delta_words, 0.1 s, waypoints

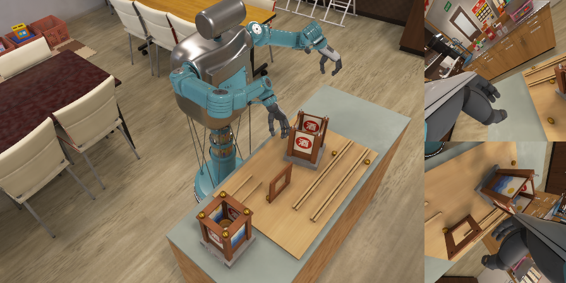R 190 1014 974, -6 51 -86, 78 57 28, 46, tips 15 16 124, 21 77 125, 4 77 125. L 474 951 1308, 0 100 0, -94 0 34, 30, tips 15 -25 125, 21 -69 126, 4 -69 126. Base. Camera 2101, -7 73 68, 100 10 0

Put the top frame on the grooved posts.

R left 9 down 8 near 10 tipnear 5 ccw 7 tipleft 4 open 1t500501500i500499500m500500500 L right 0 close 1t500500500i500500500m500500499 B500500500
